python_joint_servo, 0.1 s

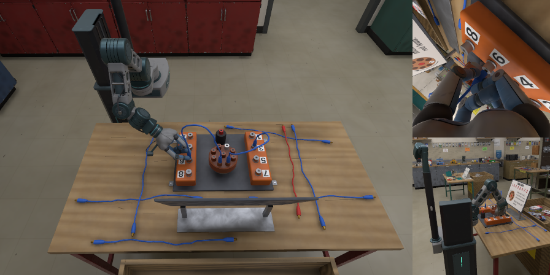R joints 88 2 33 126 -49 -3 -158, 313 -542 114, 75 -29 -60, 29 95 -10, 9, tips 0 -16 159, -15 0 130, 0 12 154, 23 0 97. Torso joints 570. Base. Camera 390 -1143 990, 1 62 -78, 100 -1 0
arm.servo_j([1.540, 0.039, 0.583, 2.199, -0.848, -0.058, -2.764])
arm.gripper.move(0.009)
arm.move_thumb(0.000, -0.016, 0.159)
arm.move_index(-0.015, 0.000, 0.130)
arm.move_middle(0.000, 0.012, 0.154)
arm.move_ring(0.023, 0.000, 0.097)
torso.move(0.570)
base.move(0.000, 0.000, 0.000)

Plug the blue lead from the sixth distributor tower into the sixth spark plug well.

arm.servo_j([1.538, 0.037, 0.625, 2.187, -0.842, -0.075, -2.781])
arm.gripper.move(0.000)
arm.move_thumb(0.000, -0.001, 0.152)
arm.move_index(-0.017, 0.000, 0.127)
arm.move_middle(0.000, -0.005, 0.143)
arm.move_ring(0.023, 0.000, 0.099)
